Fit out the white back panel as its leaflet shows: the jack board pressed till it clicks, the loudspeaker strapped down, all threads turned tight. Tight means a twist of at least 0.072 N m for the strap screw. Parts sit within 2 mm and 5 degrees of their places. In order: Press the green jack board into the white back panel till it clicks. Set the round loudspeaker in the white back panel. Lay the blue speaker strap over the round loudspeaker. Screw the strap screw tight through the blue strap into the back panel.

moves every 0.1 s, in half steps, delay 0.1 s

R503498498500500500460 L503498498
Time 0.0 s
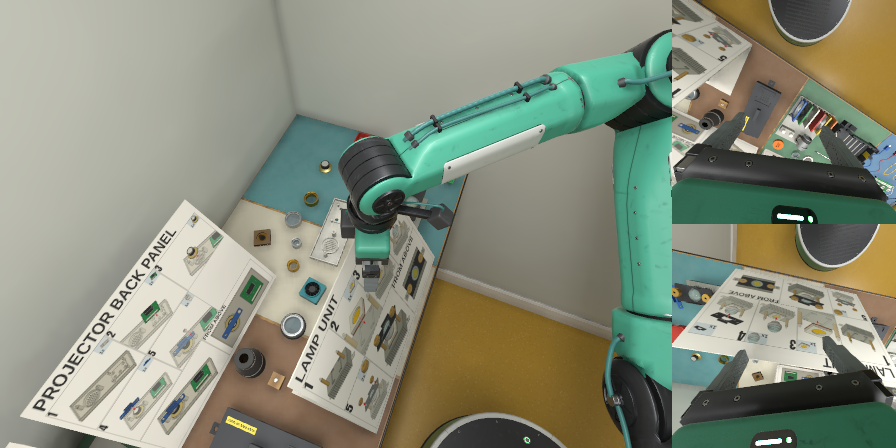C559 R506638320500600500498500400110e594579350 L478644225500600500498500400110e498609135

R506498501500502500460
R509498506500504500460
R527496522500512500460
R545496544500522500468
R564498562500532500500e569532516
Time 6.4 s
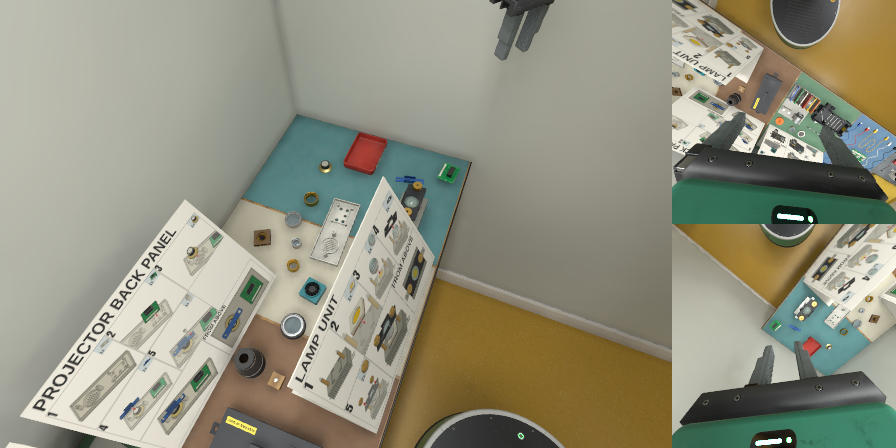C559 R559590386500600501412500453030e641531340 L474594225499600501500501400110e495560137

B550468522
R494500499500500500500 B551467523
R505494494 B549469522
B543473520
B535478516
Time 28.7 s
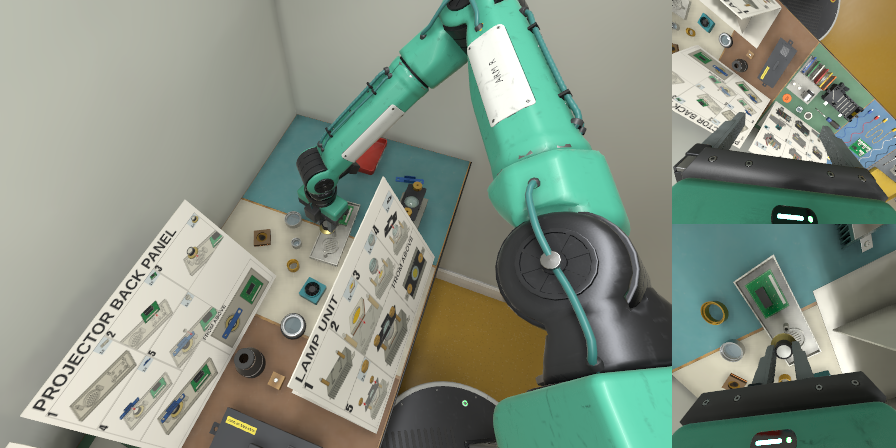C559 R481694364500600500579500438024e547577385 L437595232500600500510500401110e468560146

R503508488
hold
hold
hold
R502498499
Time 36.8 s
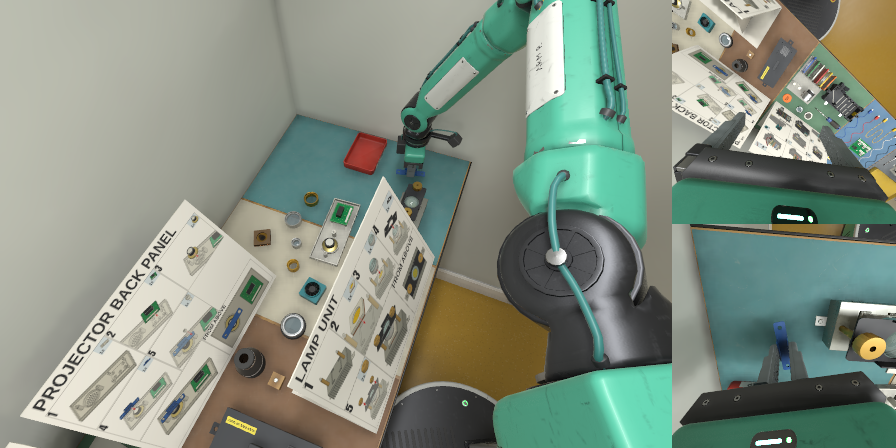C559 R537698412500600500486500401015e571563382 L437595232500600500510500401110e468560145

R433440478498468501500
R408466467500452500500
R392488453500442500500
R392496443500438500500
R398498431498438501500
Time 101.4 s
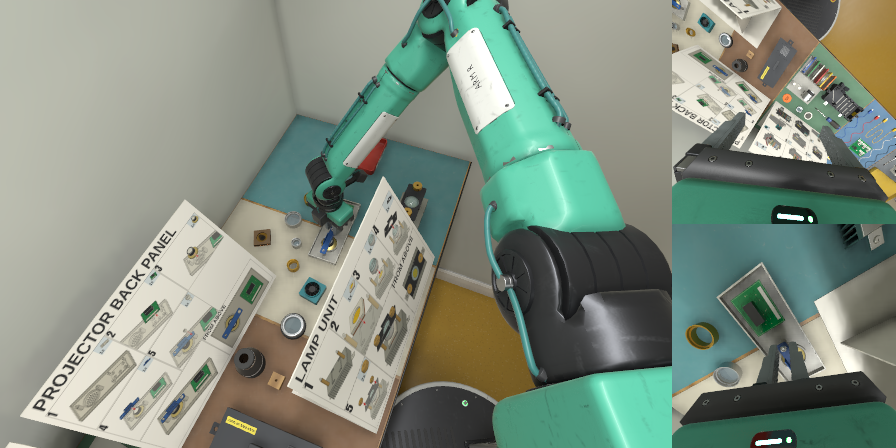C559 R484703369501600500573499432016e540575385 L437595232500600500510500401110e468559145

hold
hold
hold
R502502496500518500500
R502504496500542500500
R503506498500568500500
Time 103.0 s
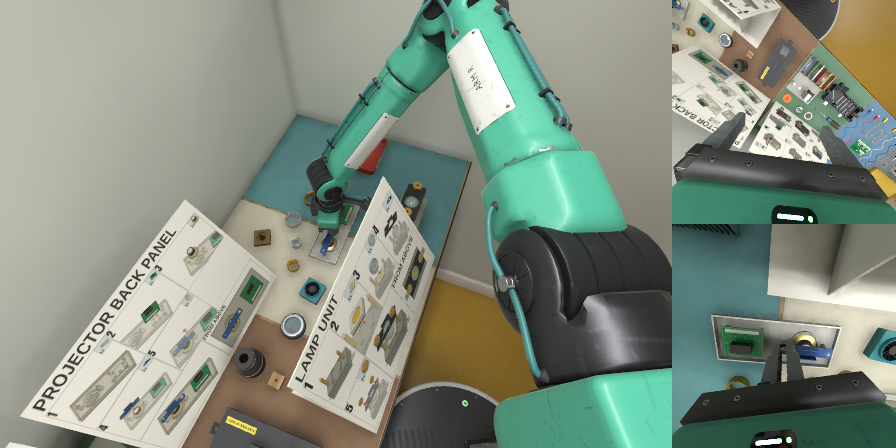C559 R484703369500600500489500401008e540575385 L437595232500600500510500401110e468559146

R500506497500534500500
R500506497500534500500
R500506497500534500500
R500506497500530500500
R500506497500526500500
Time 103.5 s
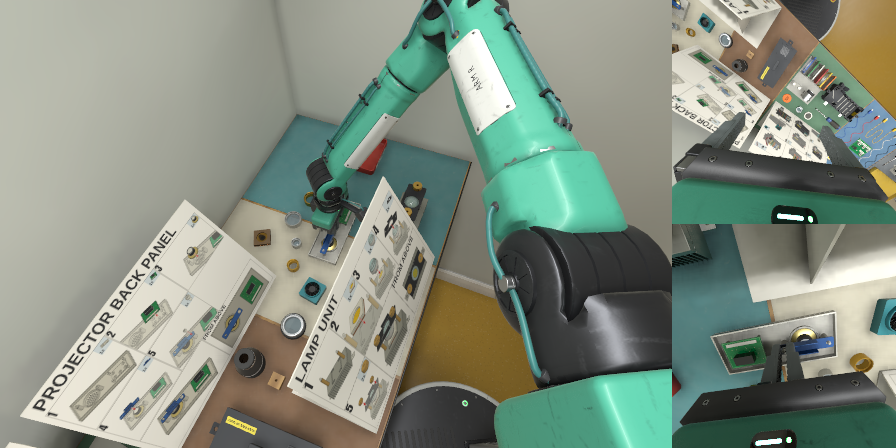C559 R484703369500600500460501408008e540576385 L437595232500600500510500401110e468559146

R500506497500524500500
R502506499498522501500
R502506499500522500500
R502498499502494499500
hold
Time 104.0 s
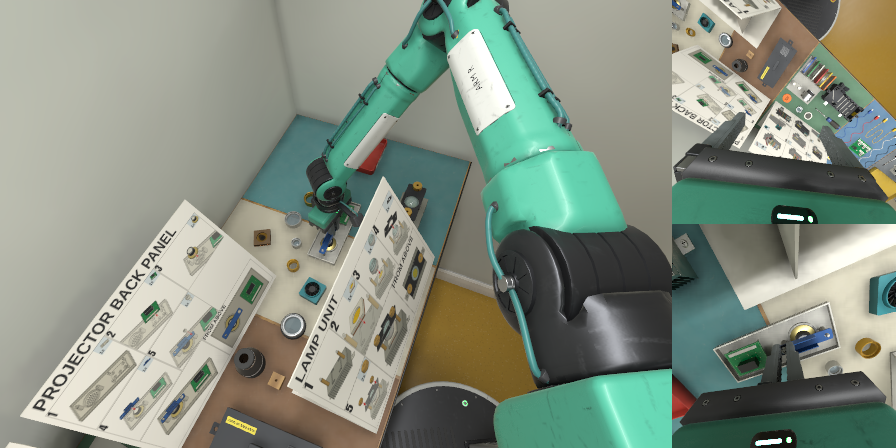C559 R484703369500600500442500418008e540575385 L437595232500600500510500401110e468559146

hold
hold
hold
R503498498500500500510
R503498498500500500505
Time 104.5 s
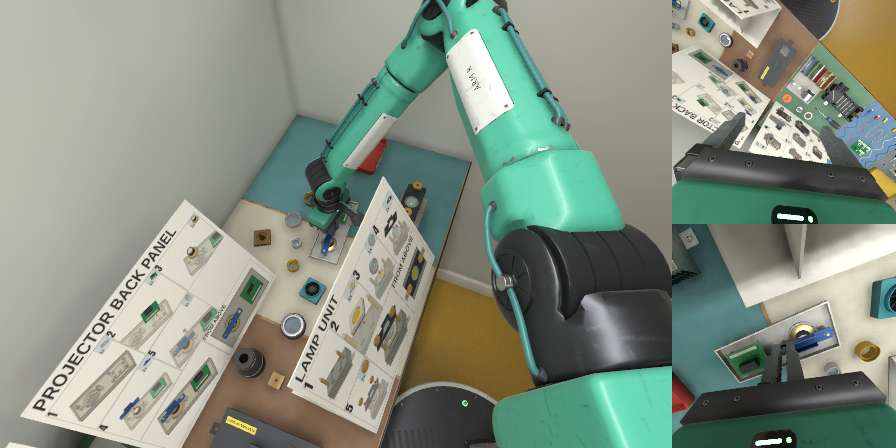C559 R484703369501600501448501415008e540576385 L437595232500600500510500401110e468559145

hold
hold
R502496499
R502492499
R502486499
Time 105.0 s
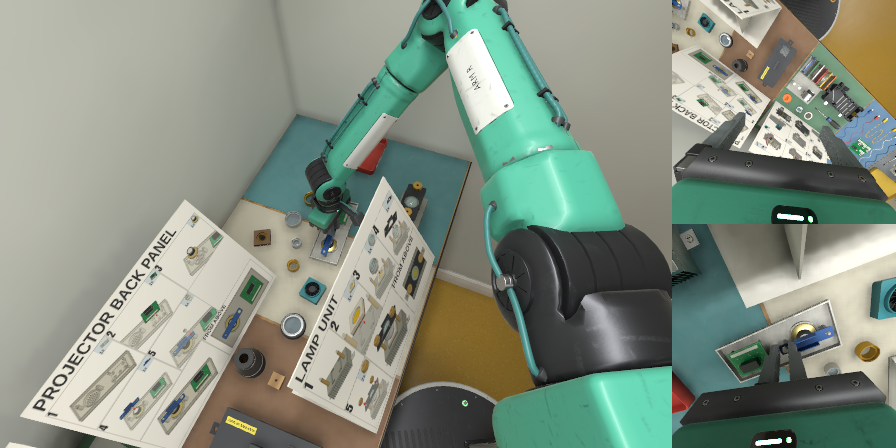C559 R484703369501600500448501415013e540575385 L437595232500600500510500401110e468559145

R502478499
R494472502
R483470508
R468464511500500500540
R456452518500500500540
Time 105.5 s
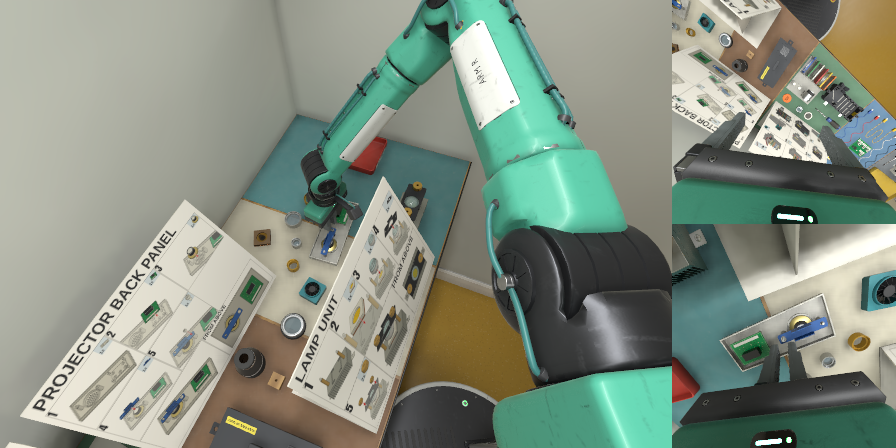C559 R481697370501600500448501415014e541572385 L437595232500600500510500401110e468559145

R448442521500500500540
R453438518500500500525
R465444514
R479456508
R490470503
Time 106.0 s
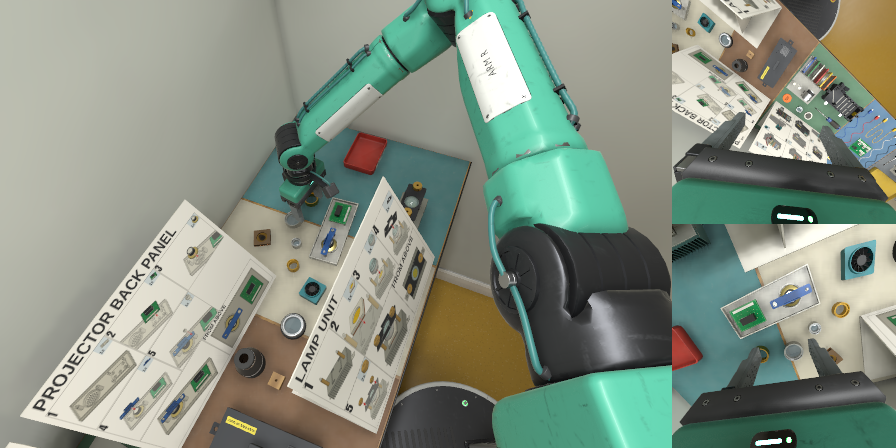C559 R470683375501600500448501415070e541569384 L437595232500600500510500401110e468559145

hold
hold
hold
hold
hold
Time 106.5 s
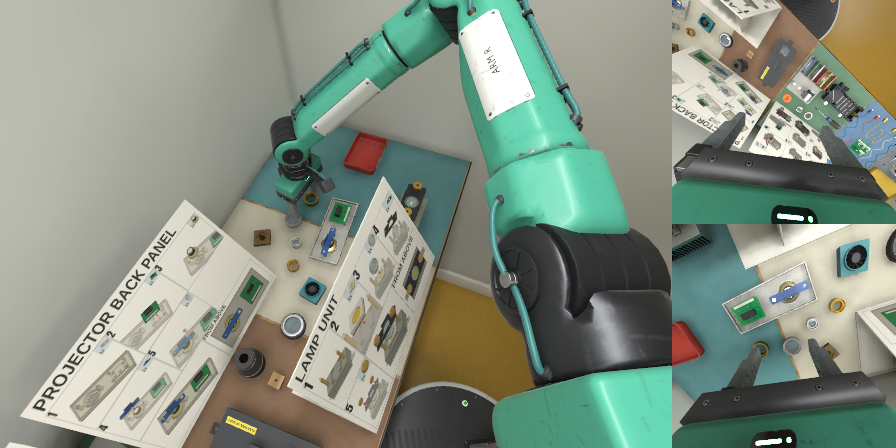C559 R469680375501600500448501415070e542568384 L437595232500600500510500401110e468559145

hold
hold
R503498498
hold
hold
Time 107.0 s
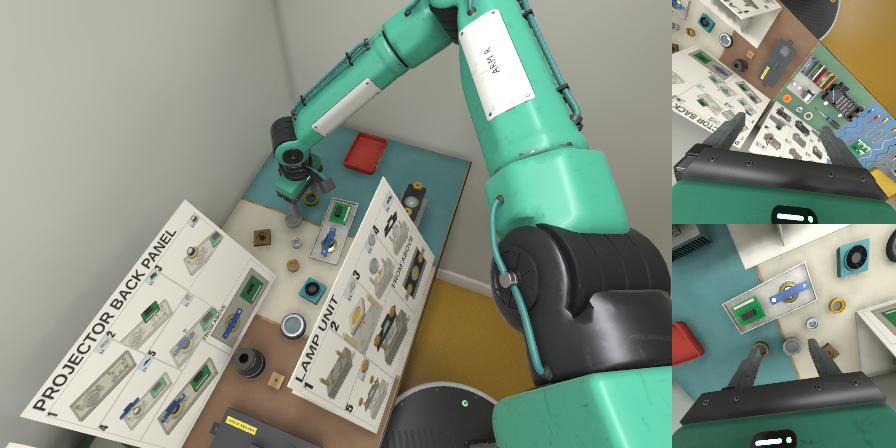C559 R469681375501600500448501415070e542568384 L437595232500600500510500401110e468559145

done
